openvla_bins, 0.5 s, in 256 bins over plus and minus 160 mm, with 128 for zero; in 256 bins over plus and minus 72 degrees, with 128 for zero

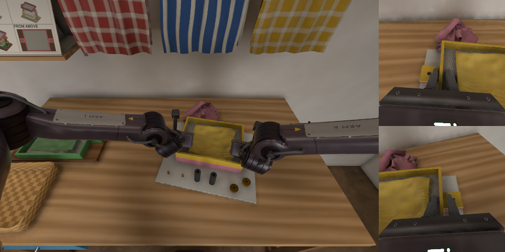R 211 73 653, 16 -8 98, 98 16 -14, 24. L -26 35 689, 16 -7 98, 98 16 -14, 19. Base. Head 0 47. Camera 594, 0 -68 -73

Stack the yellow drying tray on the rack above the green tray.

128 125 125 128 128 128 0 128 125 125 128 128 128 0 128 128 128 128 128
